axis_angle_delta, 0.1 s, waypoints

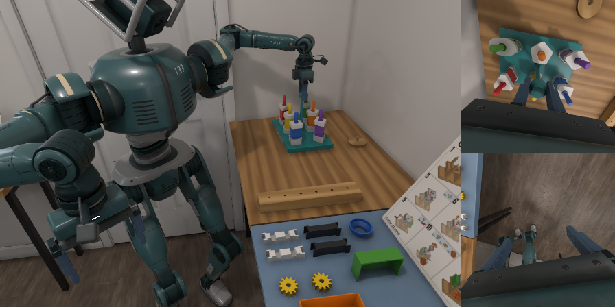R 412 -298 245, 0 0 -100, 0 -100 0, 110. L 110 616 185, 1 0 -100, 80 -60 1, 30. Base. Camera 838 -333 660, -68 51 -53, 64 77 -7

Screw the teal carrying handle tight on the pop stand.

right position: 0.0 0.0 0.1; rotation: -0.45 0.89 0.06 0.2
left position: 0.0 -0.1 0.0; rotation: -0.02 0.14 -0.99 0.4; gripper: 4.5
base: 0.0 0.0 0.0
